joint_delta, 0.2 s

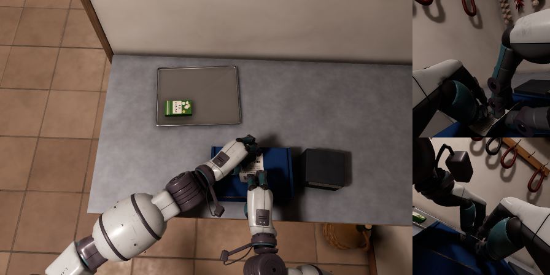R joints 90 43 -58 120 -6 -72 71, 849 -125 120, 72 -1 -70, 70 -5 72, 0, tips 22 50 152, 31 67 155, 6 69 154. L joints 110 29 -75 87 52 -21 43, 932 -128 108, 29 -61 -74, -71 38 -59, 2, tips 22 -49 152, 30 -71 154, 6 -72 154. Torso joints 270. Base. Camera 633 12 1044, 35 0 -94, 3 -100 1

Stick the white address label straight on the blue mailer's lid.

R500500500499500500500500t500499500i500501500m500500500 L498499499497500501500510t497511502i500500500m500500499 B500500500
